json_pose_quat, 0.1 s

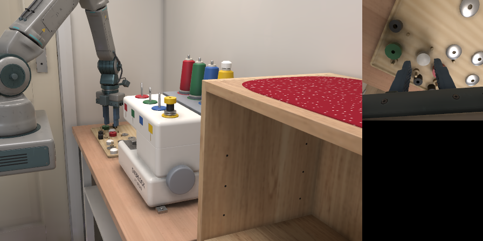R 410 272 752, 0 0 -100, 59 -81 0, 37. Camera 114 -1116 1160, 38 88 -27, 92 -39 2
{"arm": {"position": [0.410, 0.272, 0.752], "rotation": [0.001, 0.950, 0.311, 0.000], "gripper": 0.037}}

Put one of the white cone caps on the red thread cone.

{"arm": {"position": [0.411, 0.271, 0.742]}}
